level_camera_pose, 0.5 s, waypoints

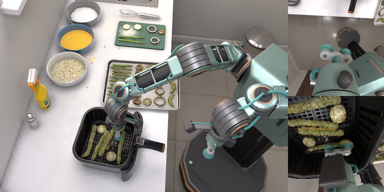R -56 1076 504, 1 100 -3, 8 3 100, 0. L 231 769 321, -1 100 2, 29 -2 96, 40. Camera 1138, 4 84 54, 100 -5 0
R486769376501600497508503600000 L558692330499600502529498596040

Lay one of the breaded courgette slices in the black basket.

R486772376499600492508508599000
